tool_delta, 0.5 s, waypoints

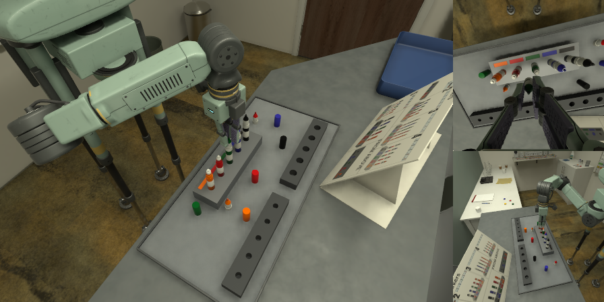R -25 527 462, 0 100 -1, 69 1 73, 14. Base. Camera 707, -4 78 62, 100 5 0

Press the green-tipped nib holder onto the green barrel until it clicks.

R517516501499501500493 B500500500
